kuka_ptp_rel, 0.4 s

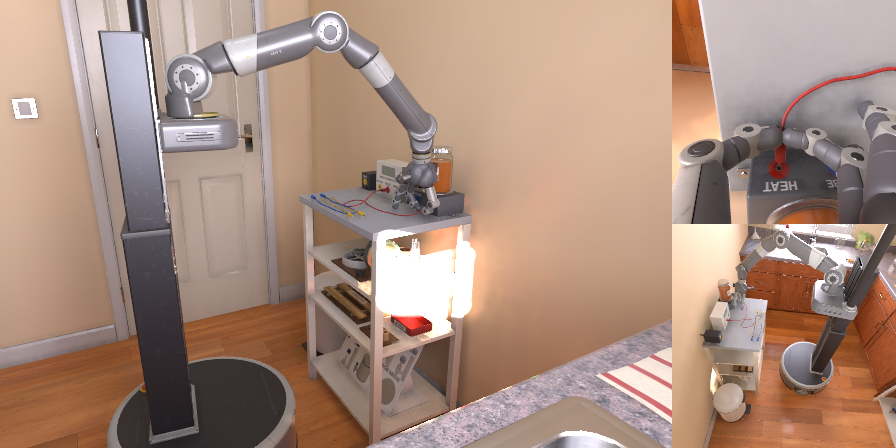R joints 15 67 8 72 -6 42 -129, 742 -71 880, 12 15 -98, -21 97 12, 0, tips 0 -13 159, 30 93 177, 0 7 161, -30 95 177. Torso joints 918. Base. Camera -11 -1358 1292, 32 90 -30, 94 -34 -1

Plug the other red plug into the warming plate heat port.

PTP_REL {A1 0.59, A2 -0.25, A3 0.85, A4 0.14, A5 0.26, A6 -1.07, A7 -0.48}
SET_thumb({thumb_x 0.0, thumb_y 1.2, thumb_z -1.5})
SET_index({index_x 0.0, index_y 1.1, index_z -1.1})
SET_middle({middle_x 0.0, middle_y -2.7, middle_z -1.6})
